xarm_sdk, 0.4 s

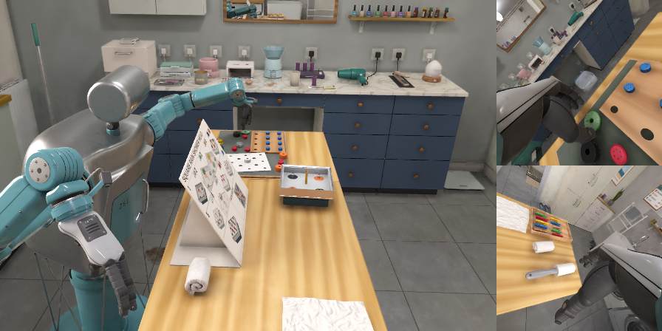R 465 -553 1072, 0 0 -100, 87 -50 0, 96, tips 15 -12 123, 21 106 124, 4 106 125. L 346 755 881, 0 -1 -100, 1 -100 1, 52, tips 15 -13 124, 24 -80 126, 6 -80 125. Base. Camera 836 -1047 1588, -23 87 -44, 97 26 1
right.set_servo_cartesian([465.4, -552.6, 1072.0, -179.9, 0.1, 59.9])
right.set_gripper_position(850)
right.move_thumb(15.0, -12.0, 123.1)
right.move_index(21.2, 105.6, 124.3)
right.move_middle(4.0, 106.3, 125.3)
left.set_servo_cartesian([346.2, 754.9, 881.2, 179.7, -0.1, 0.4])
left.set_gripper_position(460)
left.move_thumb(15.0, -13.3, 124.4)
left.move_index(23.9, -80.4, 125.7)
left.move_middle(6.2, -80.2, 125.4)
base.move(0.0, 0.0, 0.0)

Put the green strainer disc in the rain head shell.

left.set_servo_cartesian([346.3, 753.9, 860.2, 179.7, -0.1, 0.4])
left.set_gripper_position(461)
left.move_thumb(15.1, -13.1, 124.4)
left.move_index(23.9, -81.0, 125.7)
left.move_middle(6.1, -79.9, 125.4)
